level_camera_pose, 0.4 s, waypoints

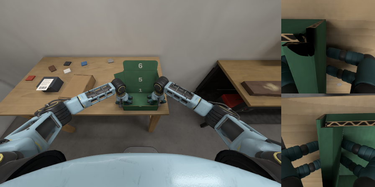R 117 633 343, 0 100 -1, -100 0 1, 31, tips 19 -19 109, 19 29 113, -19 30 114, -19 -12 109. L -127 648 345, 1 100 1, -100 1 0, 8, tips 19 4 107, 19 -20 107, -19 -20 108, -19 3 107. Base. Head 0 56. Camera 1494, 0 83 56, 100 0 0
R529658336500600499400500501031t500500500i500500500m500500500r500500500 L468662336501600501400501500008t500500500i500500500m500500500r500500500 B500500500 E500500

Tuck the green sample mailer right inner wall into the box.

R530660336500600499400500501015t500507495i500486494m500486494r500510493 L469664336499600500400499500007m500501500r500499499 E500499
